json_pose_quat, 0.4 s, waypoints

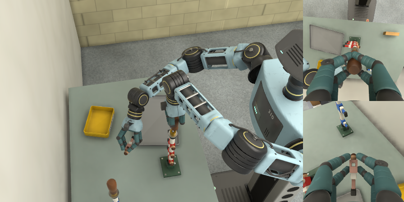R 609 -113 158, 31 56 -77, 87 -49 0, 11, tips 18 -14 130, 19 14 131, -19 15 132, -19 -15 132. L 428 -72 373, -3 -3 -100, -7 100 -2, 0, tips 21 2 127, 19 -8 130, -19 -4 128, -19 6 129. Base. Camera 615 596 1403, -9 -60 -80, -99 17 -1
{"right": {"position": [0.609, -0.113, 0.158], "rotation": [0.173, -0.812, -0.474, -0.294], "gripper": 0.011, "thumb": [0.018, -0.014, 0.130], "index": [0.019, 0.014, 0.131], "middle": [-0.019, 0.015, 0.132], "ring": [-0.019, -0.015, 0.132]}, "left": {"position": [0.428, -0.072, 0.373], "rotation": [0.015, 0.035, -0.999, 0.012], "gripper": 0.000, "thumb": [0.021, 0.002, 0.127], "index": [0.019, -0.008, 0.130], "middle": [-0.019, -0.004, 0.128], "ring": [-0.019, 0.006, 0.129]}, "base": [0.000, 0.000, 0.000]}

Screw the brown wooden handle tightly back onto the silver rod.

{"right": {"thumb": [0.018, -0.014, 0.131], "middle": [-0.019, 0.001, 0.127], "ring": [-0.019, -0.001, 0.126]}, "left": {"position": [0.429, -0.071, 0.375], "thumb": [0.018, -0.019, 0.112], "index": [0.019, 0.031, 0.097], "middle": [-0.019, 0.031, 0.098], "ring": [-0.019, -0.031, 0.098]}}
